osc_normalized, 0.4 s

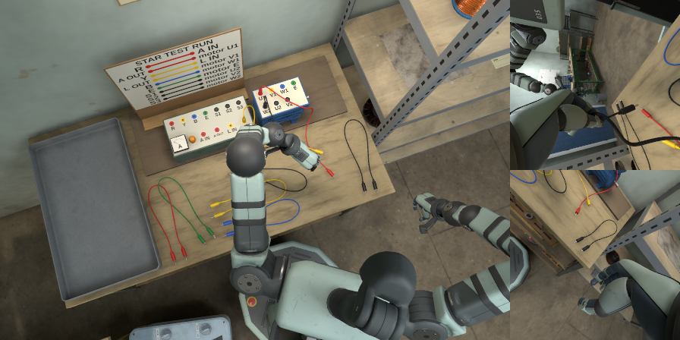R 383 -256 971, -29 -16 -94, 81 49 -33, 17, tips 13 19 104, 12 60 105, 6 36 62, -8 34 55. L 453 122 1037, 40 -36 -84, 58 81 -7, 0, tips 9 -40 104, 16 -42 105, 5 -40 56, -9 -37 47. Base. Camera 79 207 2268, 23 6 -97, 26 -97 0

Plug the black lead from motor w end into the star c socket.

[0.000, -0.003, -0.001, 0.000, 0.000, 0.000, 0.58, 0.000, 0.000, 0.000, 0.000, 0.000, 0.000, 0.000, 0.000, 0.000, 0.000, 0.000, 0.000, -0.128, -0.298, -0.215, 0.016, -0.097, -0.409, 1.00, 0.000, 0.000, 0.000, 0.000, 0.000, 0.000, 0.000, 0.000, 0.000, 0.000, 0.000, 0.000, 0.000, 0.000, 0.000]
